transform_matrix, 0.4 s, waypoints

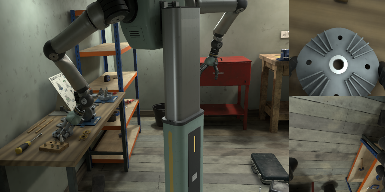R 94 -634 202, 26 5 -96, 62 76 21, 117, tips 0 -68 145, 23 67 147, 0 67 147, -23 67 147. L 491 292 18, 48 43 -76, 65 -76 -2, 110, tips 0 67 145, 23 -87 141, 0 -61 147, -23 -94 136. Base. Camera -784 1034 596, 64 -72 -27, -76 -65 -5
right matrix: -0.742 0.616 0.265 0.094 0.649 0.759 0.050 -0.634 -0.170 0.209 -0.963 0.202; gripper: 0.117; thumb: 0.000 -0.068 0.145; index: 0.023 0.067 0.147; middle: 0.000 0.067 0.147; ring: -0.023 0.067 0.147
left matrix: 0.587 0.653 0.478 0.491 0.490 -0.757 0.432 0.292 0.644 -0.019 -0.765 0.018; gripper: 0.110; thumb: 0.000 0.067 0.145; index: 0.023 -0.087 0.141; middle: 0.000 -0.061 0.147; ring: -0.023 -0.094 0.136
base: 0.000 0.000 0.000

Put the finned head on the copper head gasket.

right gripper: 0.118; thumb: 0.000 -0.069 0.145; index: 0.023 0.066 0.147; ring: -0.023 0.066 0.147
left matrix: 0.583 0.653 0.484 0.492 0.494 -0.757 0.427 0.291 0.645 -0.010 -0.764 0.047; gripper: 0.096; thumb: 0.000 0.042 0.148; index: 0.023 -0.079 0.144; middle: 0.000 -0.022 0.146; ring: -0.023 -0.083 0.143
